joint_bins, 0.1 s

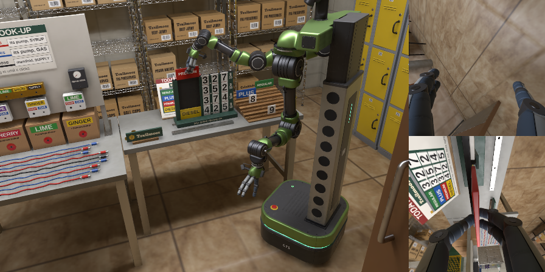R joints -32 71 50 -25 -83 -113, 765 184 1096, 20 37 -91, -85 53 3, 1, tips 0 -10 145, 12 9 146, -12 8 147. L joints 90 -17 121 0 -107 -1, 86 562 693, 1 59 -81, -2 -81 -59, 126, tips 0 75 145, 12 -74 147, -12 -74 147. Torso joints 501. Base. Camera -593 1667 1760, 56 -66 -49, -78 -62 -6

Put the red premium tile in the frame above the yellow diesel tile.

128 126 129 128 129 129 0 128 128 128 128 128 128 128 128 128 128 128 128 128 128 128 255 128 128 128 128 128 128 128 128 128 128 128 128 128
